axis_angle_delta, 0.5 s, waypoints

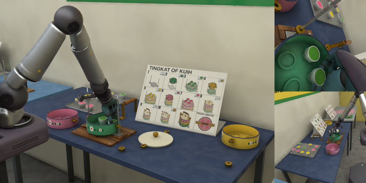R 501 -93 56, 12 -26 -96, 79 61 -7, 23, tips 15 21 124, 15 73 125, 6 45 63, -10 42 56, -22 42 51. Base. Camera -591 -1074 659, 76 58 -30, 60 -80 -1

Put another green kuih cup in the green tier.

position: 0.0 0.0 0.6; gripper: 2.9; thumb: 0.0 -0.5 0.0; index: -0.1 0.4 0.0; middle: 0.0 0.0 0.0; ring: 0.0 -0.1 0.1; little: 0.0 0.0 0.0
base: 0.0 0.0 0.0
